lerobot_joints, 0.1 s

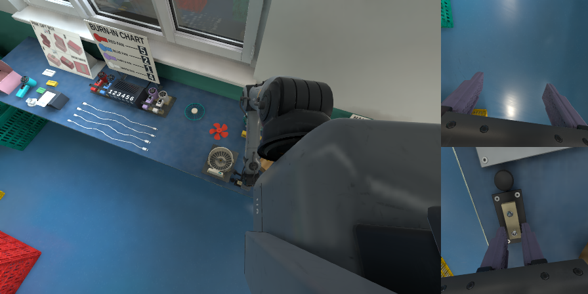R joints 5 46 -99 97 1 -50 -68, 29 -212 29, -1 0 -100, -29 -96 0, 24. L joints -6 55 -22 107 -63 -41 -107, 327 359 198, 13 -2 -99, -44 -90 -4, 94. Torso joints 647. Base. Head -86 69. Camera 164 -56 1014, 3 -36 -93, -100 -7 0
{"right_j1.pos": 5.3, "right_j2.pos": 46.2, "right_j3.pos": -98.5, "right_j4.pos": 96.6, "right_j5.pos": 0.8, "right_j6.pos": -50.0, "right_j7.pos": -68.0, "right_grip.pos": 26, "left_j1.pos": -5.9, "left_j2.pos": 55.4, "left_j3.pos": -22.0, "left_j4.pos": 106.9, "left_j5.pos": -63.1, "left_j6.pos": -41.4, "left_j7.pos": -107.2, "left_grip.pos": 100, "t1.pos": 646.6, "forward.pos": 0.0, "left.pos": 0.0, "turn_left.pos": 0.0, "pan.pos": -85.9, "tilt.pos": 68.7}

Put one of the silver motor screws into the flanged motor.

{"right_j1.pos": 5.3, "right_j2.pos": 46.0, "right_j3.pos": -98.5, "right_j4.pos": 96.1, "right_j5.pos": 0.9, "right_j6.pos": -49.6, "right_j7.pos": -68.0, "right_grip.pos": 26, "left_j1.pos": -5.9, "left_j2.pos": 55.4, "left_j3.pos": -22.0, "left_j4.pos": 106.9, "left_j5.pos": -63.1, "left_j6.pos": -41.3, "left_j7.pos": -107.2, "left_grip.pos": 100, "t1.pos": 646.7, "forward.pos": 0.0, "left.pos": 0.0, "turn_left.pos": 0.0, "pan.pos": -85.9, "tilt.pos": 68.7}
